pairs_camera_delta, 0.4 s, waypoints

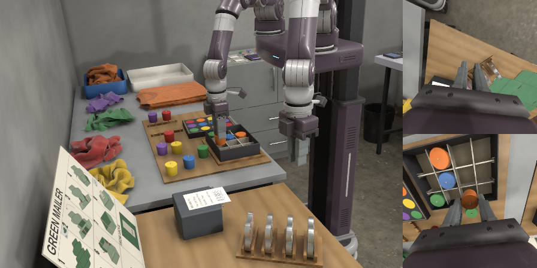R 64 -5 1342, 9 91 40, 26 37 -89, 39. L 246 62 989, 9 91 40, 45 32 -84, 16. Base. Camera 634, -8 -91 -40

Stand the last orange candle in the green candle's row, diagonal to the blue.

R: position x=+2 y=+28 z=+12 rotation rx=-0.1 ry=+0.0 rz=+0.1 grip=-10 | L: position x=+0 y=+0 z=+0 | base forward=+0 left=+0 turn_left=+0.0
